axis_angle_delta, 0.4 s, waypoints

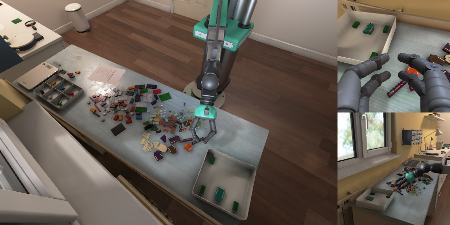R 855 383 73, 72 36 -59, 45 -90 0, 13, tips 18 -15 146, 18 15 145, -18 15 146, -18 -14 146. Camera 1157 475 716, -42 -38 -83, -62 79 -4

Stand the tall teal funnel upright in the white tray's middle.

position: -9.6 -12.8 -2.0; rotation: -0.24 0.39 0.89 12.9; gripper: 1.6; thumb: 0.0 -0.2 0.1; index: 0.0 0.1 0.1; middle: 0.0 0.1 0.1; ring: 0.0 -0.2 0.1
